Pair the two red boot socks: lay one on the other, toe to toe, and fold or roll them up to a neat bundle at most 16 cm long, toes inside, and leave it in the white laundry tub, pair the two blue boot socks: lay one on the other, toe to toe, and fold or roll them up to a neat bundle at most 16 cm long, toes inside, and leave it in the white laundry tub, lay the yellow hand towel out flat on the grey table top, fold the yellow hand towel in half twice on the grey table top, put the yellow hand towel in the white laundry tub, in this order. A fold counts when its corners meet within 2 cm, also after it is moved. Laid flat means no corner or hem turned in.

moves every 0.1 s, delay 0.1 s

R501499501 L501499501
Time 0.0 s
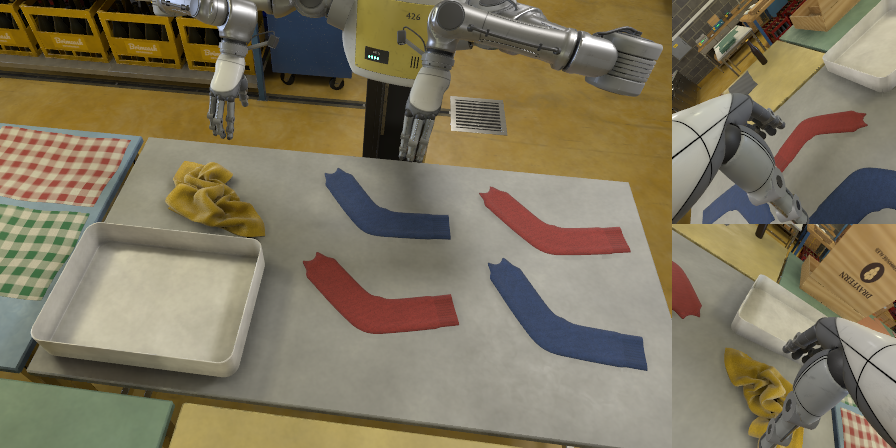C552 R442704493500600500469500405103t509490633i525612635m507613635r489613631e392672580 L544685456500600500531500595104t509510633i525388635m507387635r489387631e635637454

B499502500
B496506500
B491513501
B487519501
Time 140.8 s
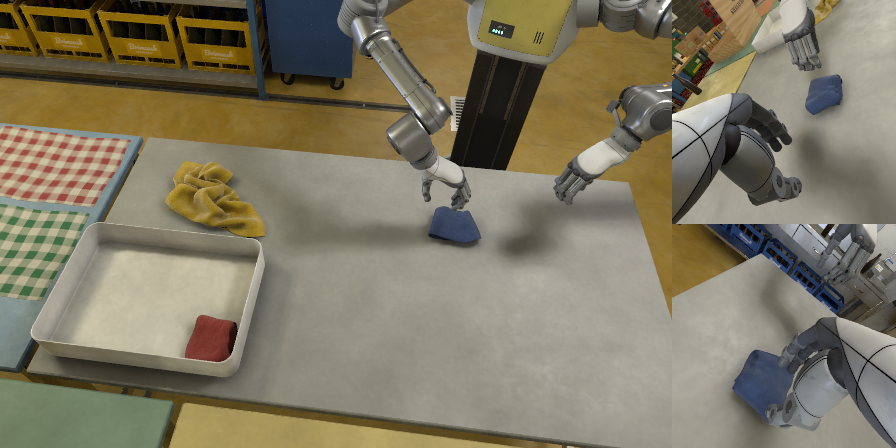C552 R569739459500600499599500486050t513518634i525584635m507584635r489584631e518658538 L644723453500600501590500544044t514479634i525419635m507419635r489418631e750659491

hold
hold
hold
hold
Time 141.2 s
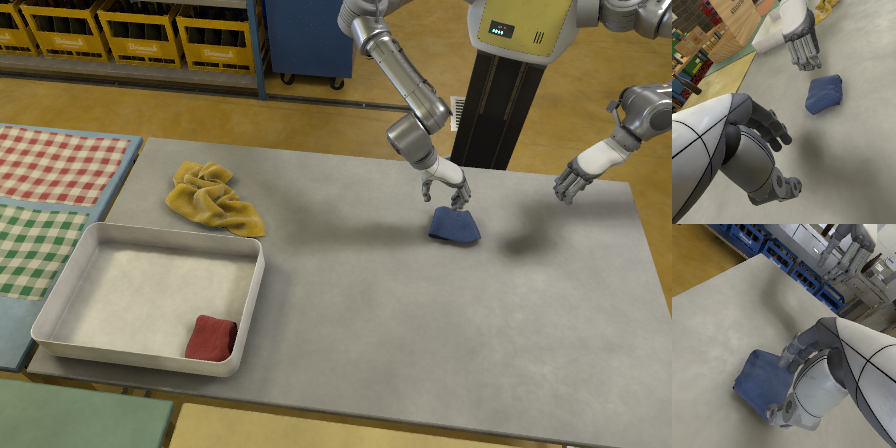C552 R569739459500600499599500486050t513518634i525584635m507584635r489584631e518658538 L644723453500600501590500544044t514479634i525419635m507419635r489418631e750659491

R501507501499503498500t500497500i500503500m500502500r500503500
R502515501499507496500t499496500m500503500r500504500
R502522501499510495500i500503500m500503500
R502524501498511495500
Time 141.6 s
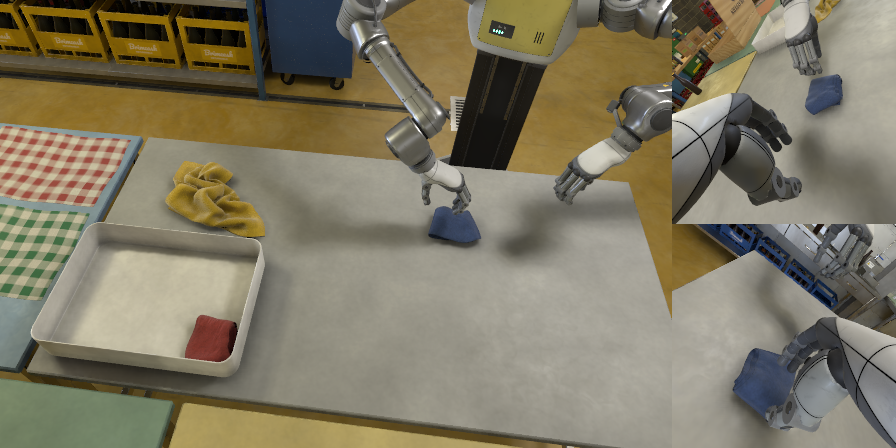C552 R570743459504600499598496479055t513515634i525587635m507587635r489587631e517660538 L644723453500600501590500544044t514479634i525419635m507419635r489418631e750659491

R503526501498510495500e496519503
R503525501498509495500e498518502
R503524501498506496500e500519501
R501521501499503498500e503518498
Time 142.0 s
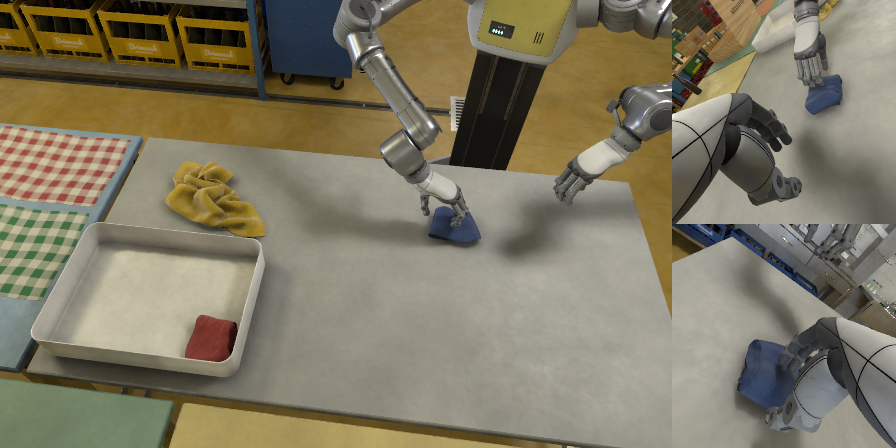C552 R572754459510599496593489466057t513514634i525588635m507588635r489588631e515667540 L644723453500600501590500544044t514479634i525419635m507419635r489418631e750659491

R500517501
R500513502
R500506502
hold
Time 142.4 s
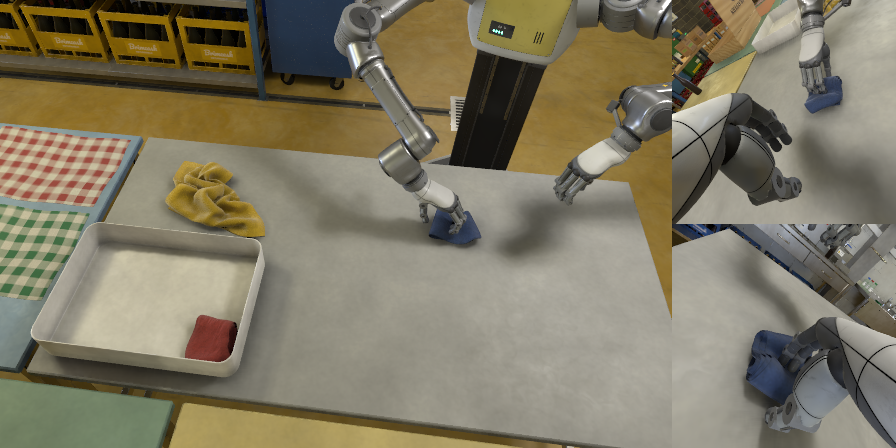C552 R572761459512599495593487465057t513514634i525587635m507587635r489588631e516673540 L644723453500600501590500544044t514479634i525419635m507419635r489418631e750659491

hold
hold
Ri500500501
Rm500501501
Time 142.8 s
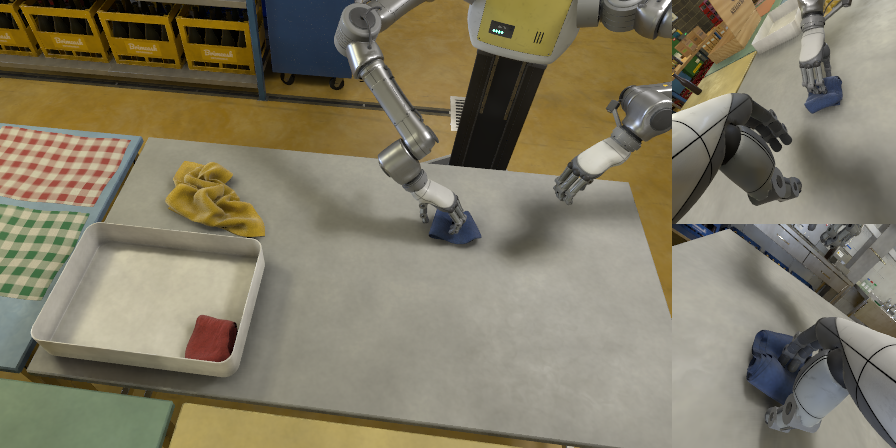C552 R572761459512599495593487465057t513514634i525588635m507587635r489588631e516673540 L644723453500600501590500544044t514479634i525419635m507419635r489418631e750659491

hold
Rt500501500i500499500m500500501r500499500
R501502501t501505500i500496500m500496500r500496500
R502502501i500495500m500495500r500495500
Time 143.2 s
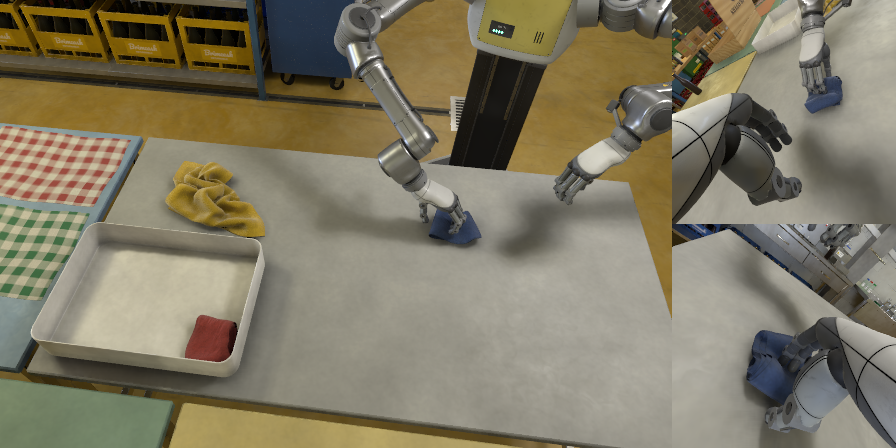C552 R572761459512599495593487465054t513515634i525586636m507586635r489586631e516673540 L644723453500600501590500544044t514479634i525419635m507419635r489418631e750659491

R502502500t501505500i500495500m500495500r500495500
R502502500t501504500i500494500m500495500r500495500
R502502501t501504500i500494500m500496500r500495500
R502502501t501504500i500494500m500496501r500495500
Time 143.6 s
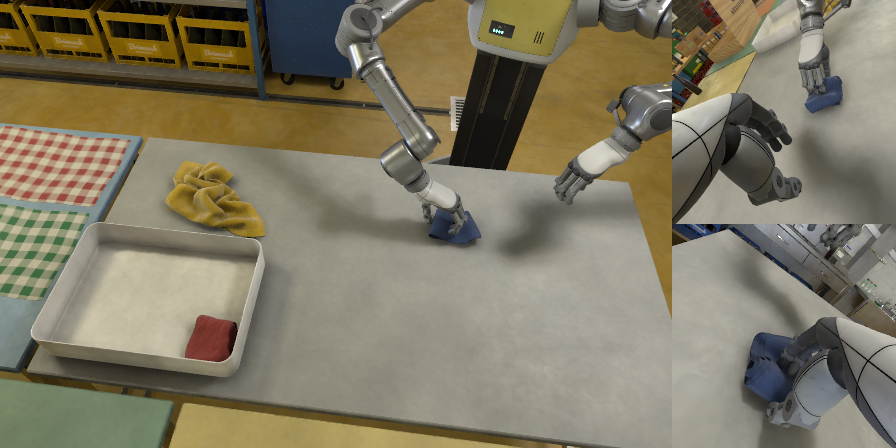C552 R574761458512599495593487465044t514521634i525581636m507581635r489581631e517673539 L644723453500600501590500544044t514479634i525419635m507419635r489418631e750659491

R502503500t501504500i500494500m500496501r500495500
R502503500t501504500i500494500m500496501r500495500
R502503501t501504500i500494500m500495500r500495500
R502503501t501504500i500493500m500495500r500495500
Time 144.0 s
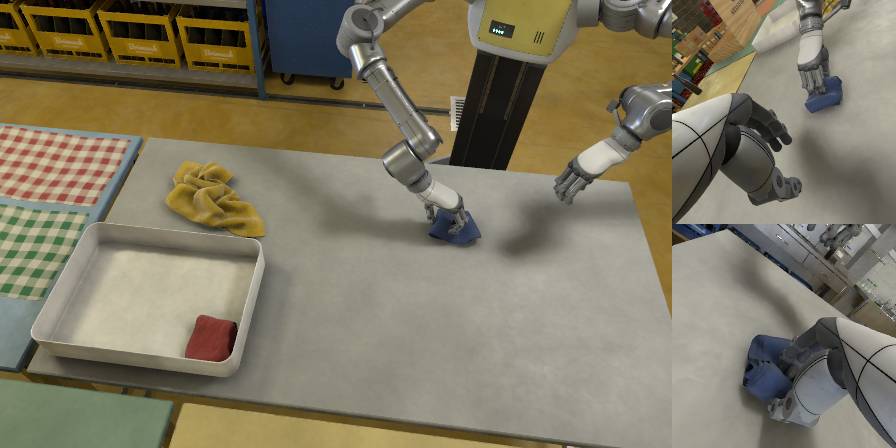C552 R575761458512599495593487465034t514525634i525575636m507576635r489574631e517673539 L644723453500600501590500544044t514479634i525419635m507419635r489418631e750659491

R502503500t501504500i500493499m500495500r500495500
R502503500t501505500i500493499m500496500r500495500
R502504501t501505500i500493499m500496500r500495500
R502504501t501505500i500497500m500496501r500495500
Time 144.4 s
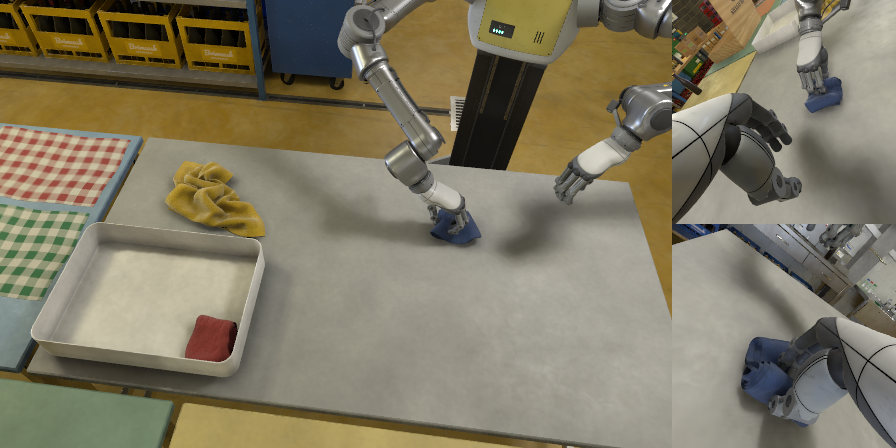C552 R576760457512599495593487465026t515528634i525570636m507571635r489568631e518673538 L644723453500600501590500544044t514479634i525419635m507419635r489418631e750659490

R502503501t501506500i499500500m500496501r500495500
R502504501t501507500m500496501r500495500
R503504500t500502499i500501500m500495500r500495500
R503504500t501508498i500498499m500498499r499500500
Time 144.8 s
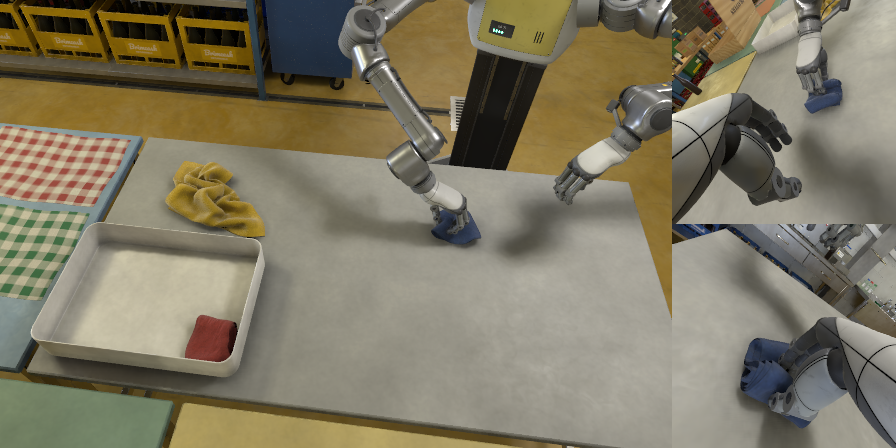C552 R577760457512599495593487465021t515529635i524568635m507566635r489561631e519673537 L644723453500600501590500544044t514479634i525419635m507419635r489418631e750659490

R503504501t502522494i499490498m499495498r500501500
R503504501t504534488i498484495m499493497
Rt504536485i498482494m499491497
Rt504533485i498483493
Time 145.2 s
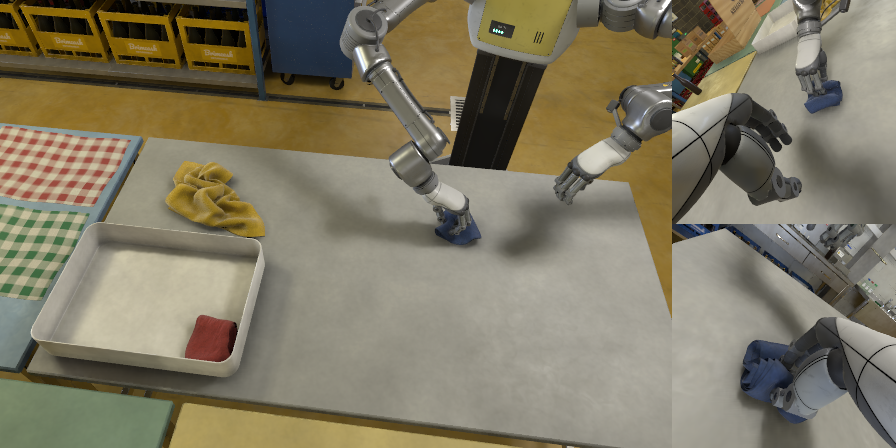C552 R579760456512599495593487465010t517538633i524564635m506565634r489562632e520673537 L644723453500600501590500544044t514479634i525419635m507419635r489418631e750659490

R500504501t504532485r500499500
Rt504532485i498483493m500490496r500498500
Rt504532485
Rt504532485i498482493
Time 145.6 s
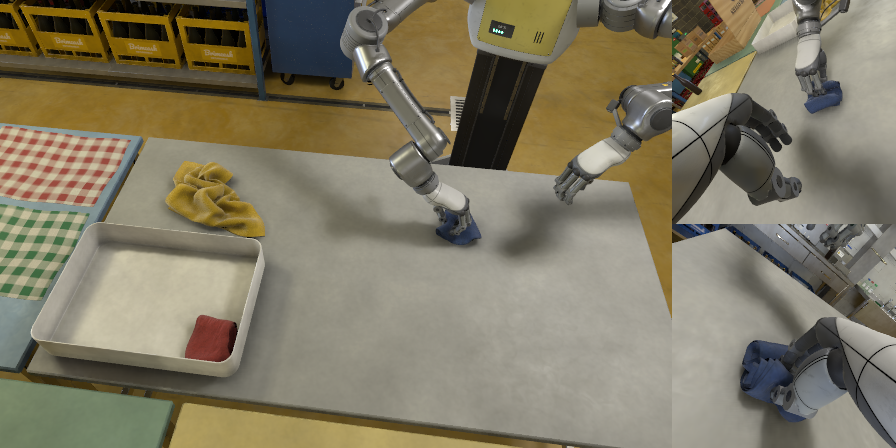C552 R579760456512599495593487465009t517538633i525564634m506564634r489562632e520673537 L644723453500600501590500544044t514479634i525419635m507419635r489418631e750659490

Rt504533485r500498499
Rt504533485
Rt504533485
Rt504533485
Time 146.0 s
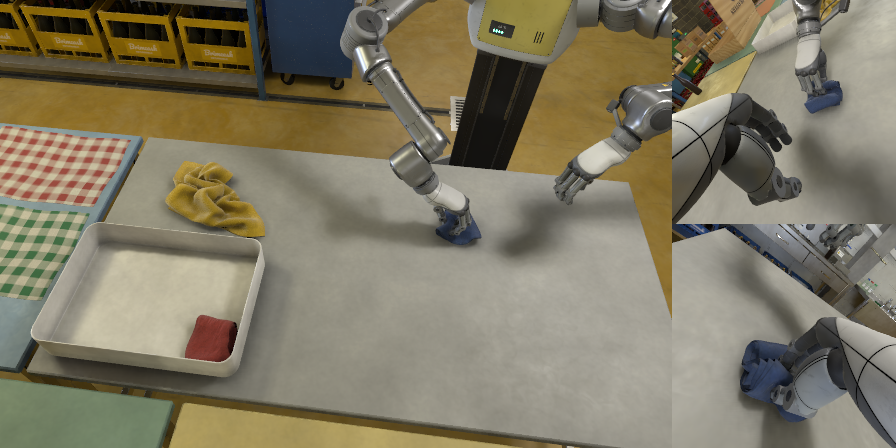C552 R579760456512599495593487465009t517538634i525564635m506564634r489561632e520673537 L644723453500600501590500544044t514479634i525419635m507419635r489418631e750659490

Rt504533485r500498500e498519504
Rt504533485e495532509
Rt504533485e495539512
Rt504533485m500490497e498541512
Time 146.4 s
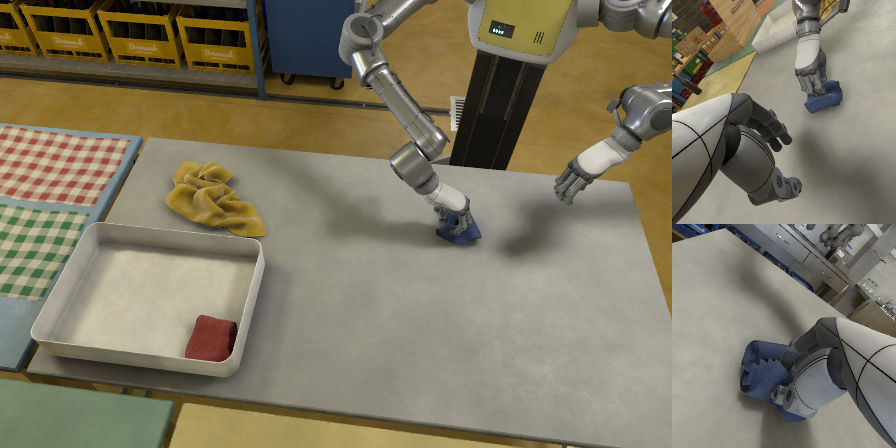C552 R579760456511599495593488465009t517538634i525564635m506564634r489561632e518679539 L644723453500600501590500544044t514479634i525419635m507419635r489418631e750659490

Rt504533485e501542512
R500504502t504533485e505543511
Rt504534485m499489496r500497499e509544511
R500502502501500501500t504534485e512538508
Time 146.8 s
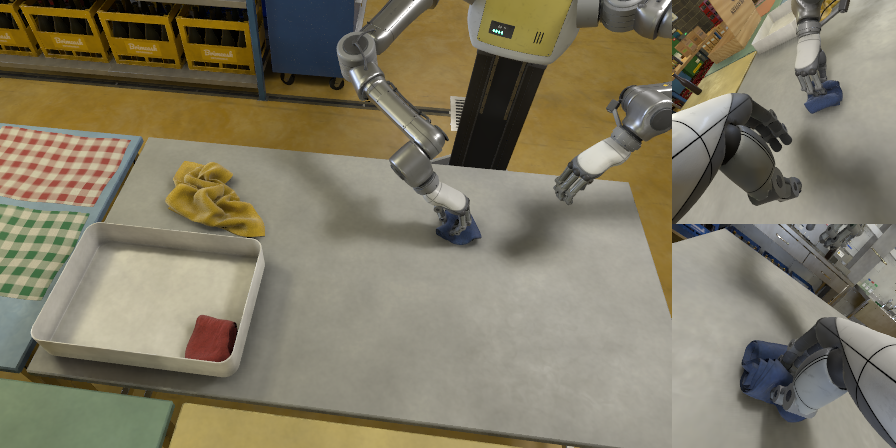C552 R579760456512599495593487465009t517538634i525564635m507564635r489561632e517695544 L644723453500600501590500544044t514479634i525419635m507419635r489418631e750659491

R502494501502501506500t504534485i497482493e510514498
R504484500504501511500t504534484
R506470498506503516500t504534484
R504461498506507518500t504534484i496481493r500497499
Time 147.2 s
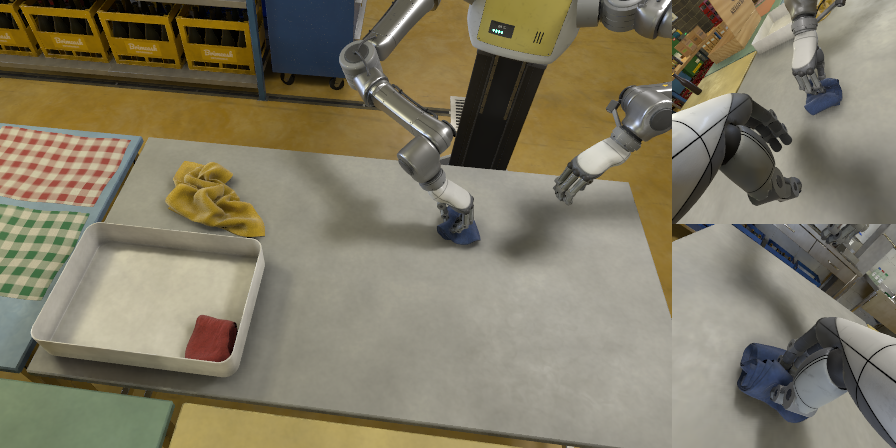C552 R579756456501600499593499463008t517538634i526563635m507563635r489561632e520701544 L644723453500600501590500544044t514479634i525419635m507419635r489418631e750659491

R496458499503514515500t504534484
R488463500500520510500t504535484m499489496
R483467500498523507500t504535484r500497499
R483470500496524505500t504535484i498481492
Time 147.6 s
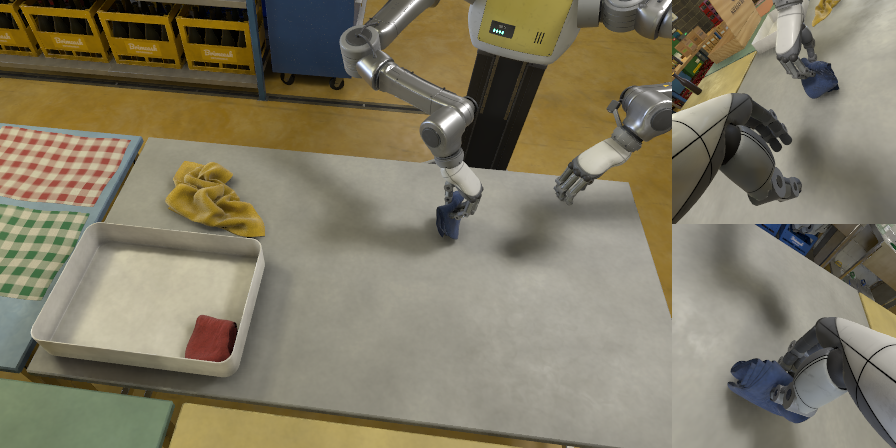C552 R576740455482598505581517443008t516538634i524563635m506562635r488560632e519687540 L644723453500600501590500544044t514479634i525419635m507419635r489418631e750658491

R483472499496525504500t504536483i498480492m500489495
R483472499496525504500t504536483r500497500
R484472500496524505500t505536483
R483472500496524505500t505537483m499488495
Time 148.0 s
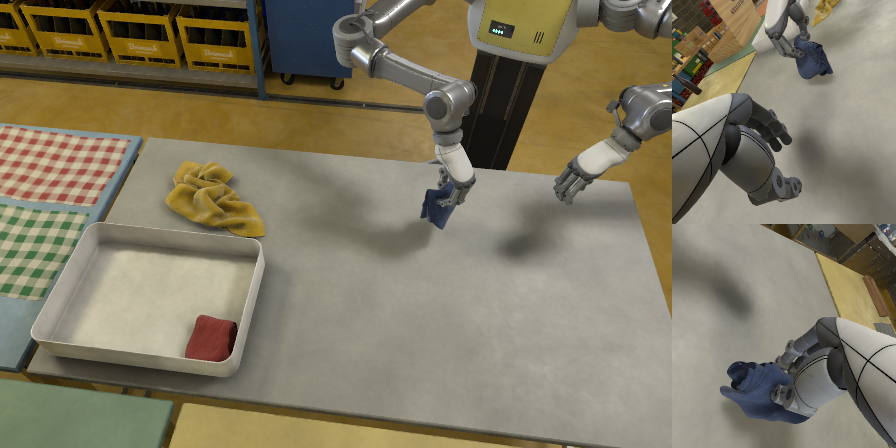C552 R569728454478597506554517417008t516538634i528561635m507562635r488559632e514681543 L644723453500600501590500544044t514479634i525419635m507419635r489418631e750658491

R483472500496524505500t505537483i494482492
R483473500496523504500t505537483r500497499e501484496
R487479500497518503500t505537483
R491485500498512503500t505537483i496481492
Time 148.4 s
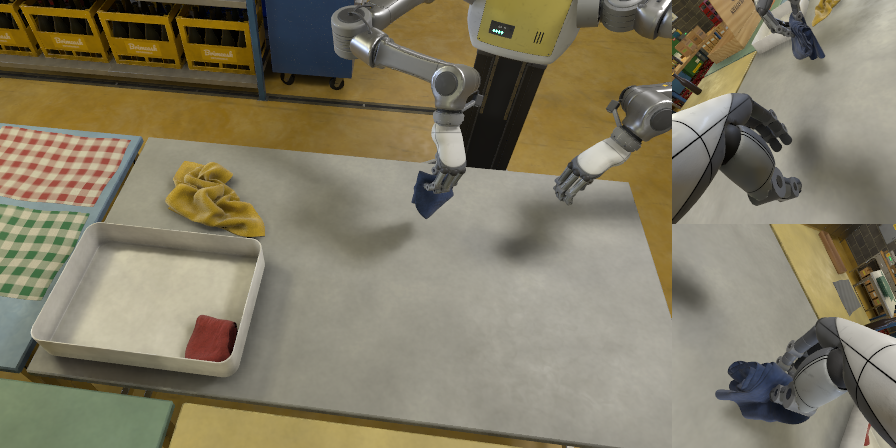C552 R561716453475596508522514404008t516538635i526562635m506562636r488558632e513675543 L644723453500600501590500544044t514479634i525419635m507419635r489418631e750659491

R496492501499506502500t505537483
Rt505537483
Rt505538483r500497499
Rt505538483
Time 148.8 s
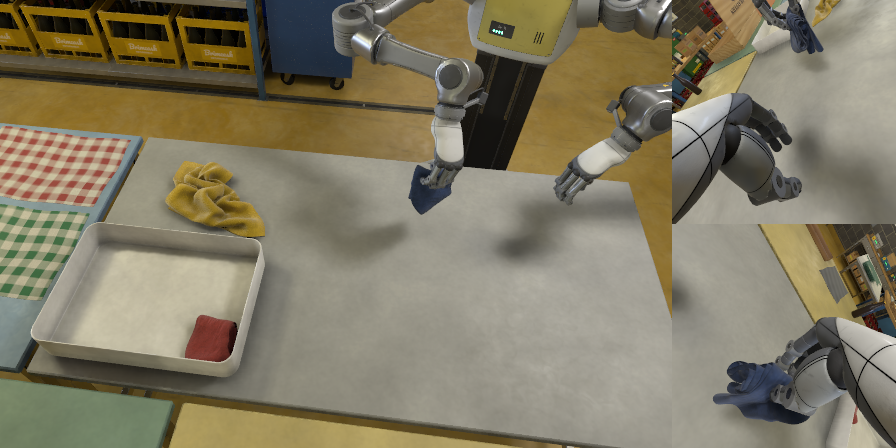C552 R560714453473596509514514402007t516538635i527562635m506562636r488558632e514673542 L644723453500600501590500544044t514479634i525419635m507419635r489418631e750659491

Rt505538482m500488494
R499499501500501500500t505538482i494480491m500487494r501497499
Rt505538482
Rt505538482
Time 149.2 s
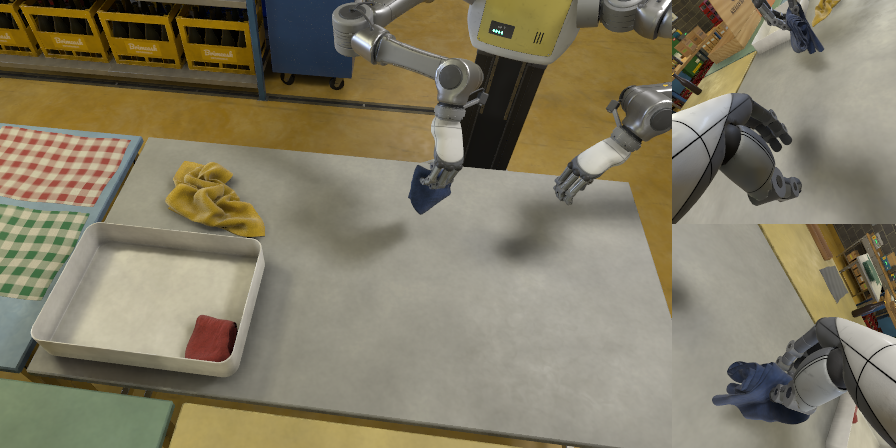C552 R560714453473596510514514402007t516538635i524562635m507562636r489558632e514673542 L644723453500600501590500544044t514479634i525419635m507419635r489418631e750659491

Rt505538482r500497499
Rt505538482
Rt505538482
Rt505538482
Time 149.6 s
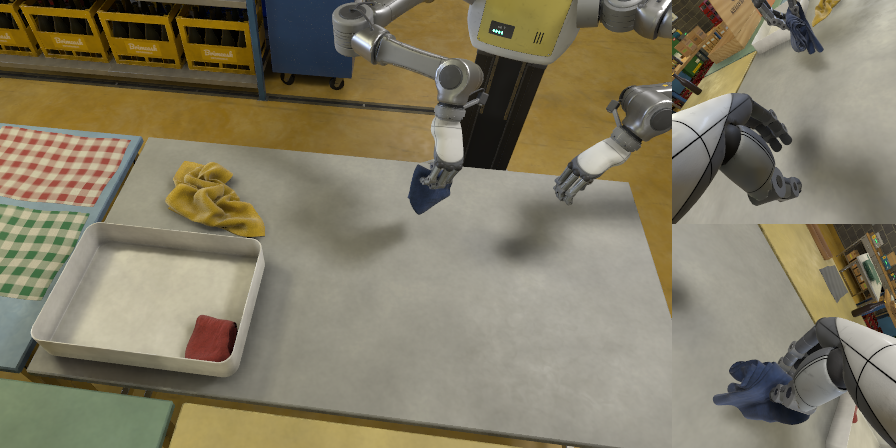C552 R560714453473596510514514402007t516538635i524562635m507561636r489557632e514673542 L644723453500600501590500544044t514479634i525419635m507419635r489418631e750659491

Rt505538482
Rt505538482
Rt505538482
Rt505538482
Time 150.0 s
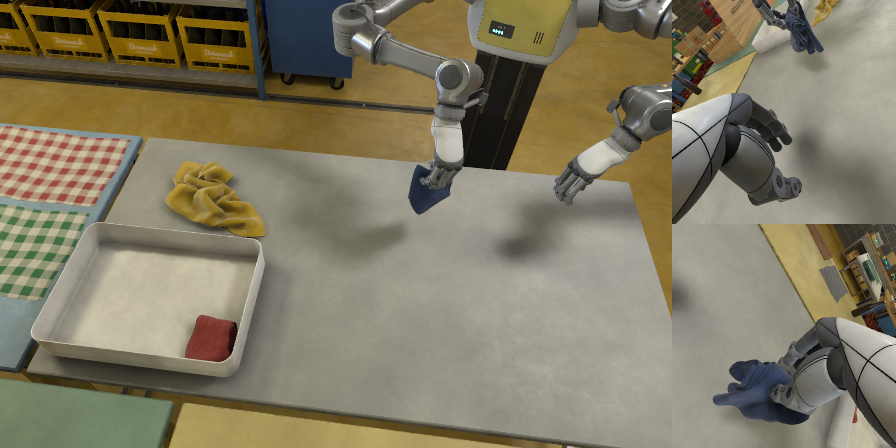C552 R560714453473596510514514402007t516538635i524562635m507561636r489557632e514673542 L644723453500600501590500544044t514479634i525419635m507419635r489418631e750659491

Rt505538482
Rt505538482 B501497501
Rt505538482 B504490505
Rt505538482 B508480510
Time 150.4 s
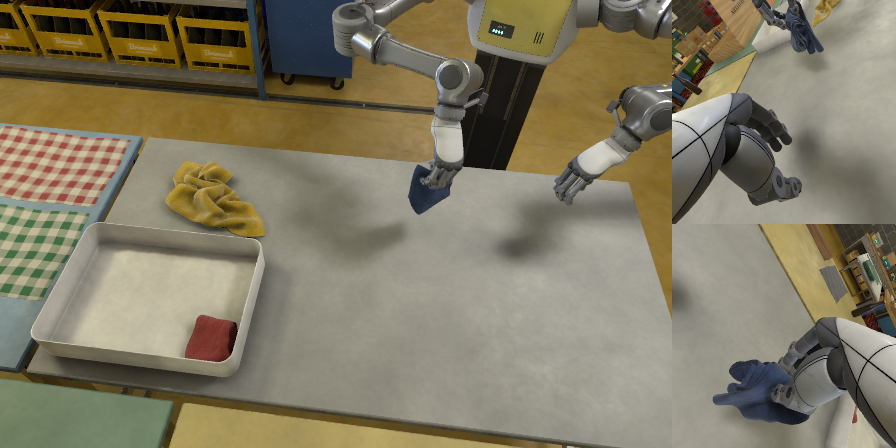C552 R560714453473596510514514402007t516538635i524562635m507561636r489557632e512673542 L643723453500600501590500545044t514479634i525419635m507419635r489418631e749659491

Rt505538482 B512469514
Rt505538482 B516459518
Rt505538482 B519452522
Rt505538482 B522446525
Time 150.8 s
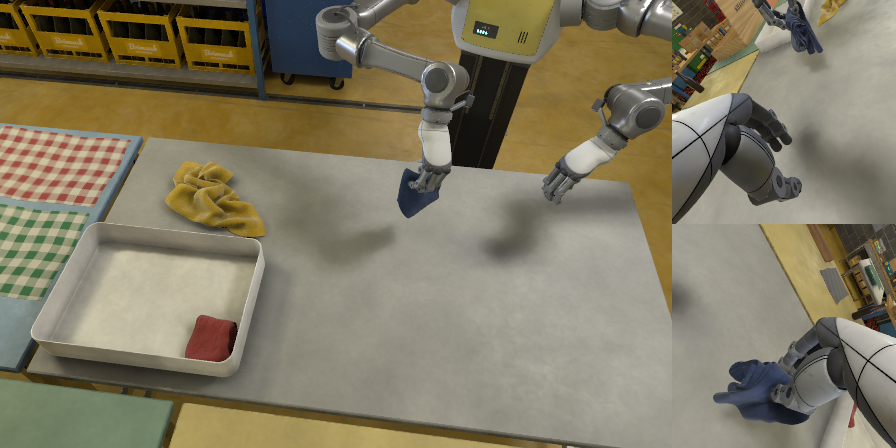C552 R549714449473596508519514403007t516538635i524562635m507561636r489557632e498673535 L633723454500600501587500549044t514479634i525419635m507419635r489418631e737659497

Rt505538482 B524442528
Rt505538482 B525439530
Rt505538482 B526438530
Rt505538482 B526437529
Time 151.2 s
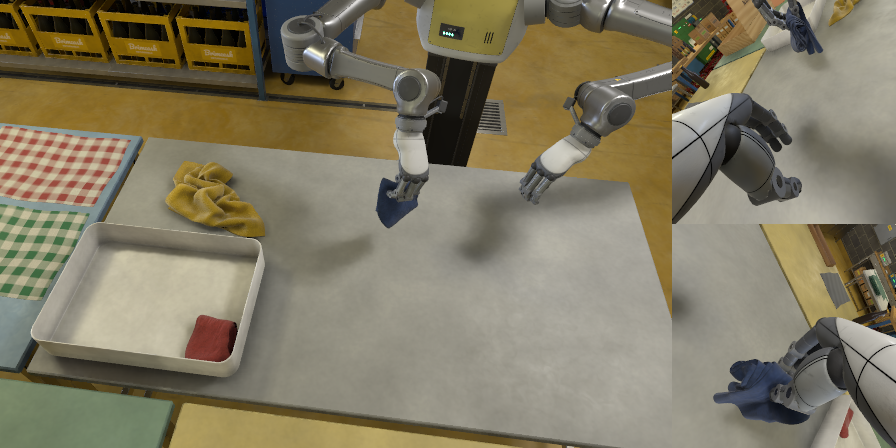C552 R538714443472596506527514405007t516538635i524562635m507561636r489557632e483673526 L621723453500600501583500556044t514479634i525419635m507419635r489418631e724659504

Rt505538482 B525440528
Rt505538482i498479491 B522444526
Rt505538482 B520450523
Rt505538482 B517457520
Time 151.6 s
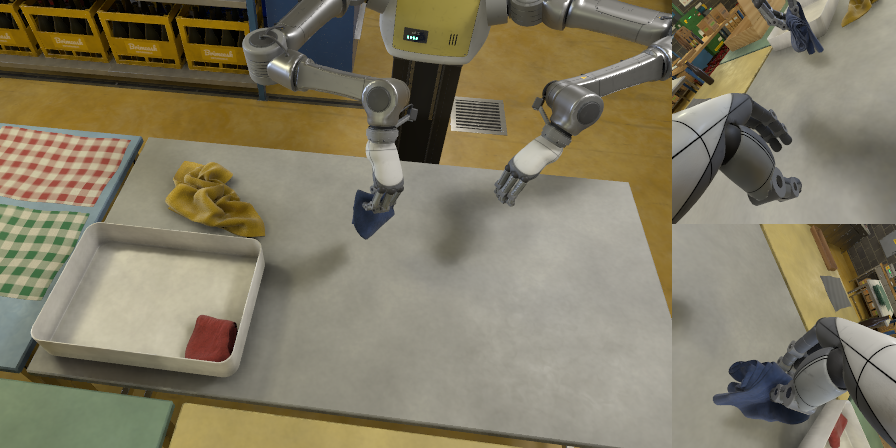C552 R524714435472596504534514407007t516538635i526562635m507562636r489557632e463673513 L606723452500600501578500562044t514479634i525419635m507419635r489418631e705659511

Rt505538482 B514466516
Rt505538482 B510476511
Rt505538482 B505486507
Rt505538482
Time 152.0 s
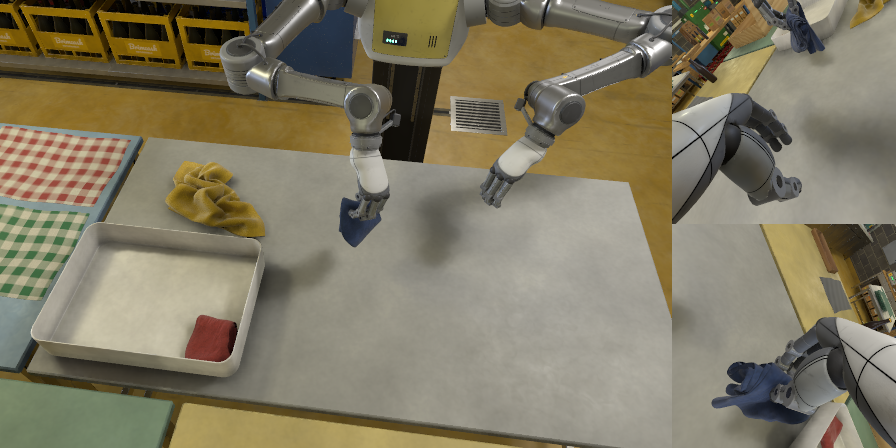C552 R517714430472596503538514408007t516538635i528561635m507562636r489557632e450673504 L598723451500600501576499565044t514479634i525419635m507419635r489418631e692659515

Rt505538482
R502498502500499500500t505538482
Rt505538482
Rt505538482
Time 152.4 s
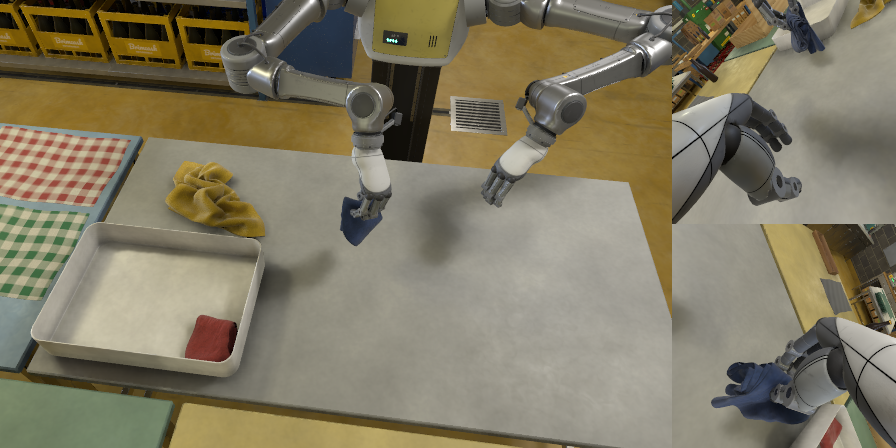C552 R518714430472596502539514409007t516538635i528561635m507562636r489557632e450673504 L599723451499600501575500566044t514479634i525419635m507419635r489418631e692659515

Rt505538482
Rt505538482
Rt505538482
Rt505538482
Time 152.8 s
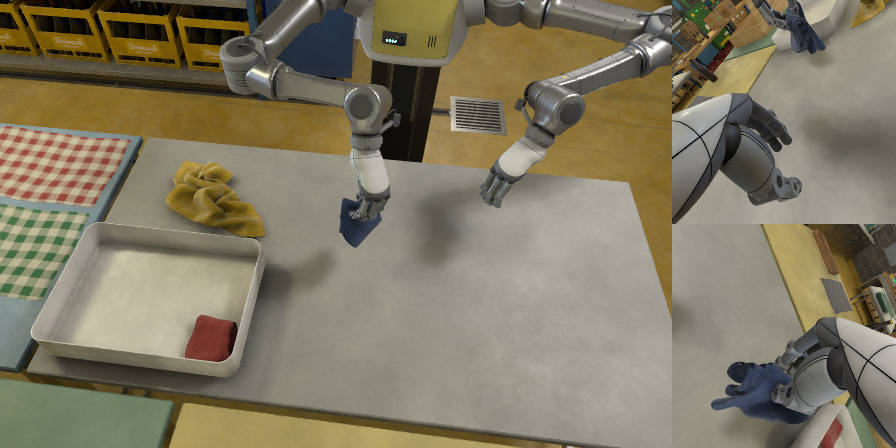C552 R518714430472596503539514409007t516538635i528561635m507562636r489557632e450673504 L599723451500600501576500566044t514479634i525419635m507419635r489418631e692659515

Rt505538482
Rt505538482
Rt505538482
Rt505538482
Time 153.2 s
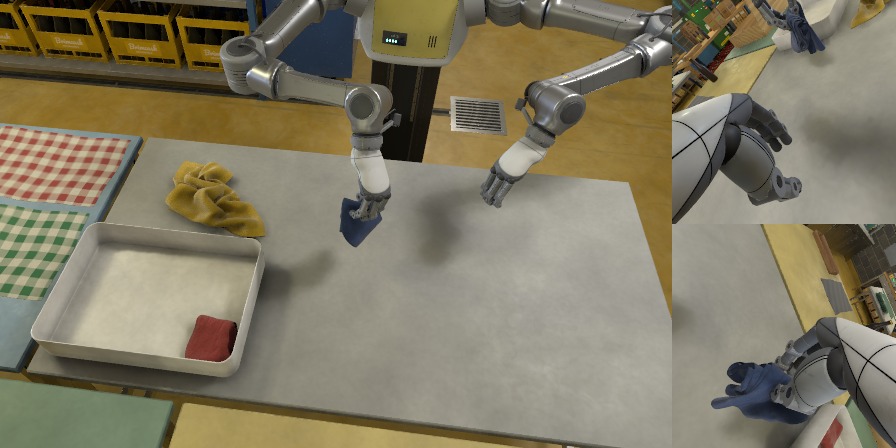C552 R518714430472596503539514409007t516538635i528561635m507562636r489557632e450673504 L599723451500600501575500566044t514479634i525419635m507419635r489418631e692659515

Rt505538482
Rt505538482
R498499501t505538482
R487498498498502499500t505538482
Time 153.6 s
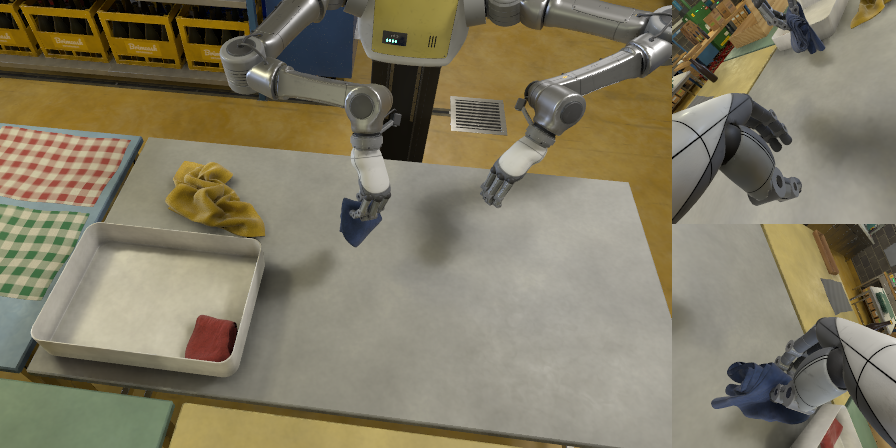C552 R518714430472596503539514409007t516538635i528561635m507562636r489557632e450673504 L599723451500600501576500566044t514479634i525419635m507419635r489418631e692659515

R474497495497504497500t505538482
R459495491495506496500t505538482
R448494488494509495500t505538482
R443494486493510494500t505538482
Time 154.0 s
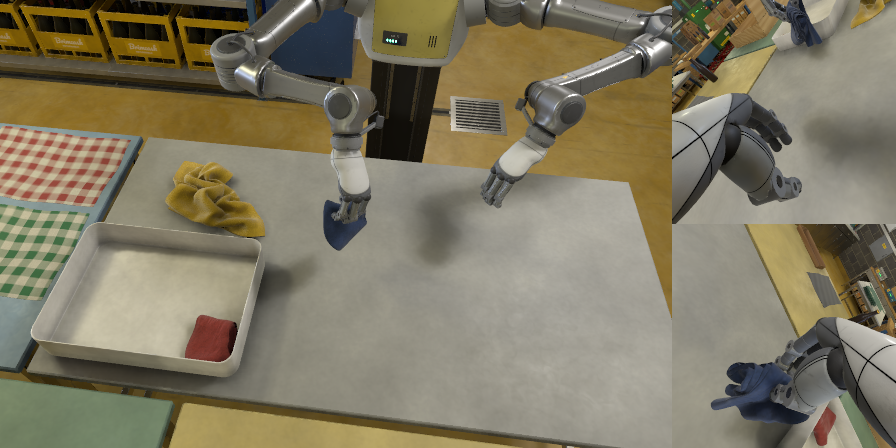C552 R503712425477597499531506405007t516538635i528561635m507562636r489557632e441674510 L599723451500600501576500566044t514479634i525419635m507419635r489418631e692659515

R443494486492509494500t505538482
R444494486492509495500t505538482e476502522
R443494486493510495500t505538482
R444494486493510494500t505538482
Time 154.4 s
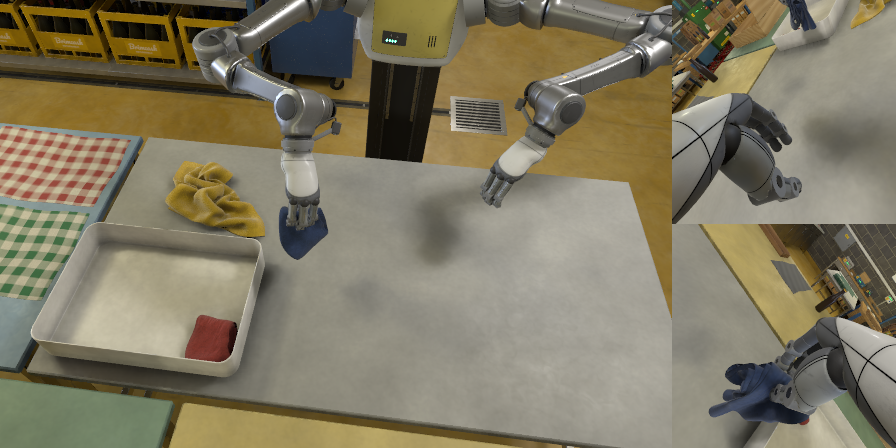C552 R482711419484598492519495402007t516538635i528561635m507562636r489557632e432675517 L599723451500600501575500566044t514479634i525419635m507419635r489418631e692659515

R444494486492510494500t505538482
R443495486492510495500t505538482
R444494486492510495500t505538482
R444494486492510495500t505538482
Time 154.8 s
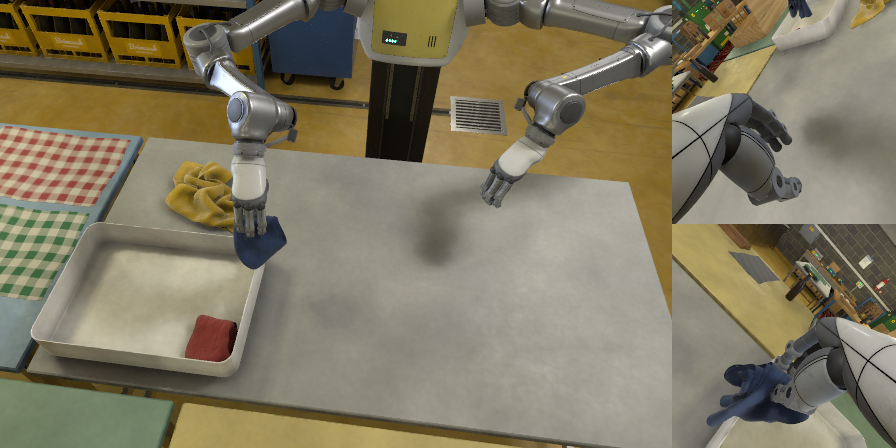C552 R455708411492598483501483402007t516538635i528561635m507562636r489557632e424677526 L599723451500600501575500566044t514479634i525419635m507419635r489418631e692659515

R446495487492509495500t505538482e494502508
R456495490494508496500t505538482
R469496493495506497500t505538482
R485497497t505538482
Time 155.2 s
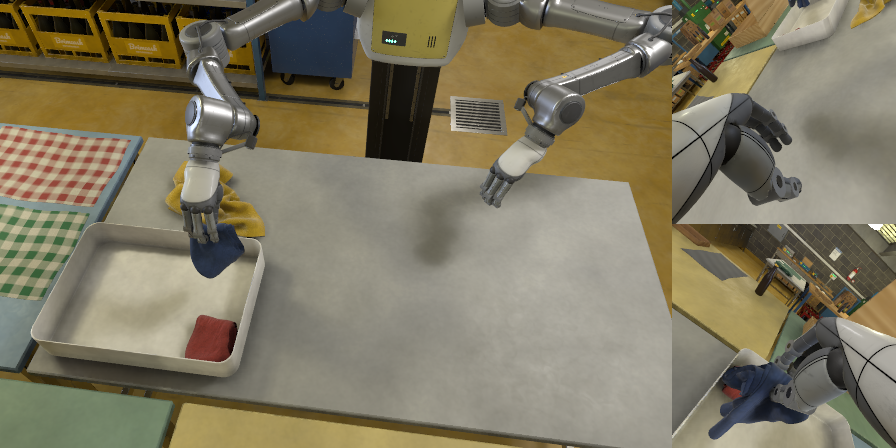C552 R438707406496597476490476404007t516538635i528561635m507562636r489557632e422678529 L599723451500600501575500566044t514479634i525419635m507419635r489418631e692659515

Rt505538482
R500499501t505538482
Rt505538482
R501499501500501500500t505538482
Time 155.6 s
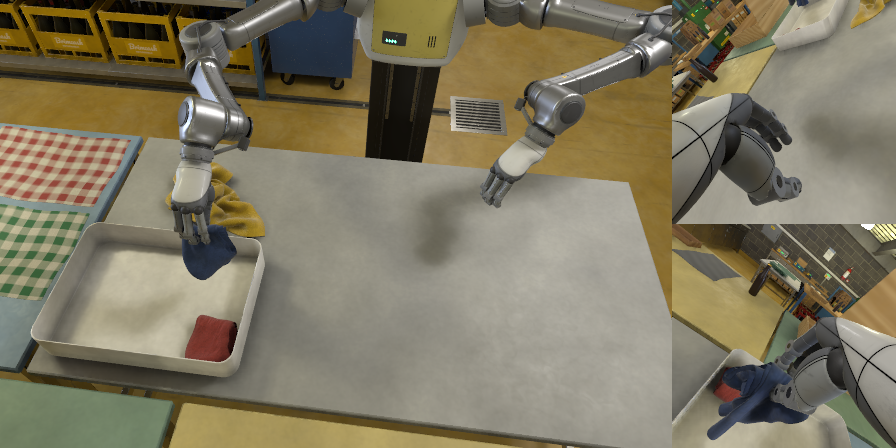C552 R435706405496597474488474404007t516538635i528561635m507562636r489557632e422678529 L599723451500600501575500566044t514479634i525419635m507419635r489418631e692659515

Rt505538482
Rt505538482
Rt505538482
R500499502t505538482
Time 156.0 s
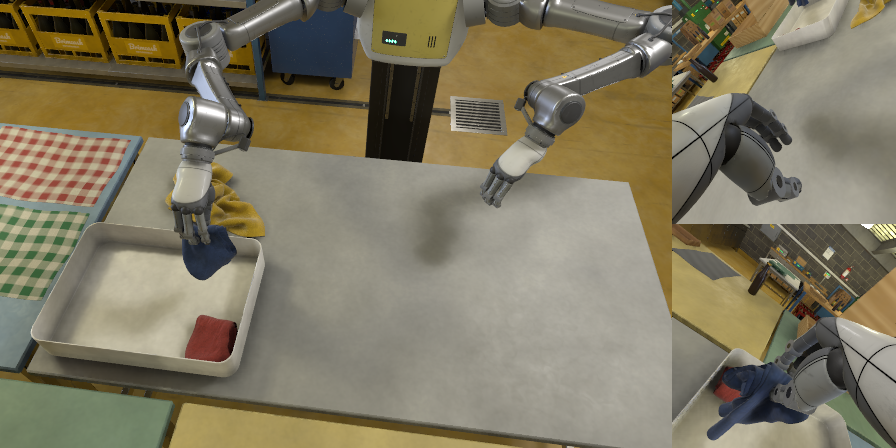C552 R435706405496597474488474404007t516538635i528561635m507562636r489557632e422678529 L599723451500600501576500566044t514479634i525419635m507419635r489418631e692659515

Rt505538482
Rt505538482
Rt505538482
Rt505538482
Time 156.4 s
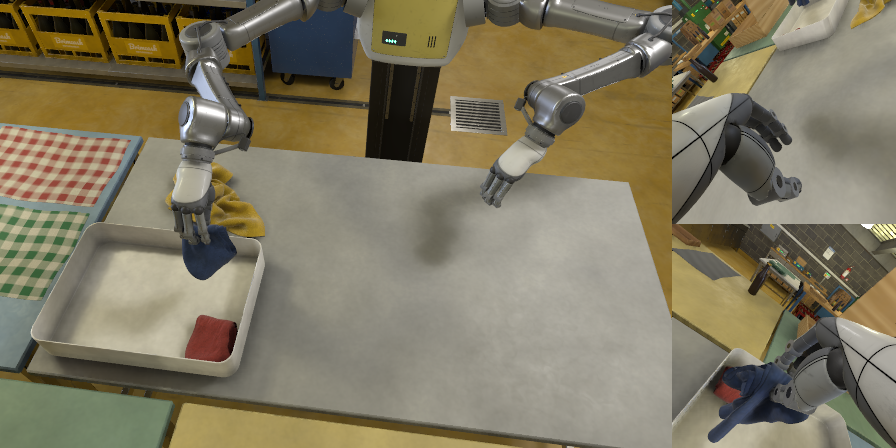C552 R435707405496597474488474404007t516538635i528561635m507562636r489557632e422678529 L599723451500600501576500566044t514479634i525419635m507419635r489418631e692659515

Rt505538482
Rt505538482
Rt505538482
Rt505538482
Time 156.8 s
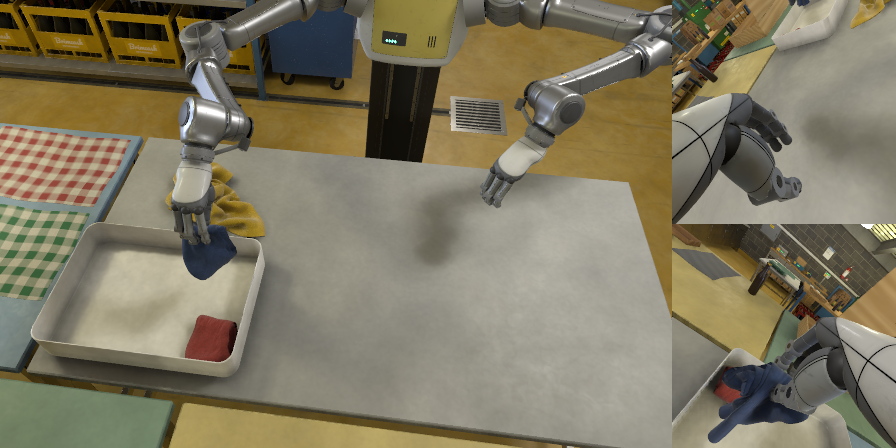C552 R435707405496597474488474404007t516538635i528561635m507562636r489557632e422678529 L599723451500600501576500566044t514479634i525419635m507419635r489418631e692659515

Rt505538482
Rt505538482
Rt505538482
Rt505538482
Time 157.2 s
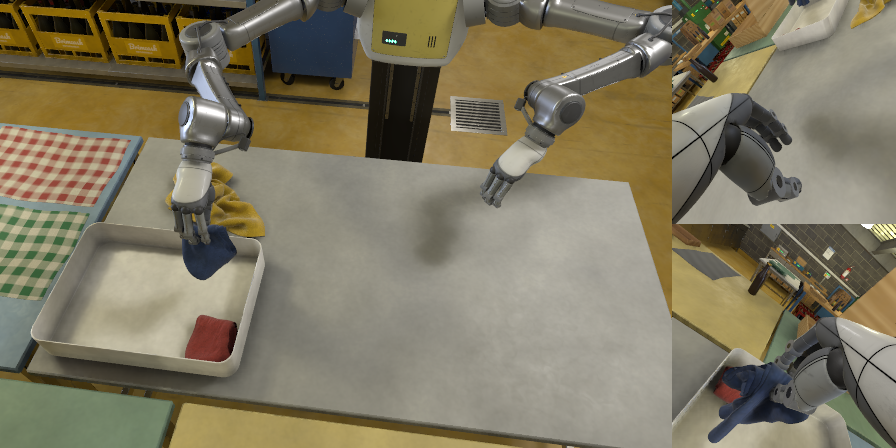C552 R435707405496597474488474404007t516538635i528561635m507562636r489557632e422678529 L599723451500600501576500566044t514479634i525419635m507419635r489418631e692659515

Rt505538482
Rt505538482
Rt505538482
Rt505538482
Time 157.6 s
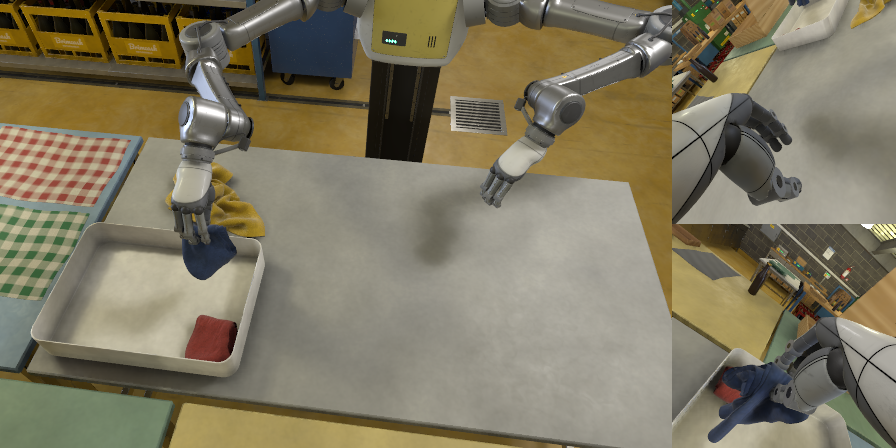C552 R435707405496597474488474404007t516538635i528561635m507562636r489557632e422678529 L599723451500600501576500566044t514479634i525419635m507419635r489418631e692659515

Rt505538482
Rt505538482
Rt505538482
Rt505538482
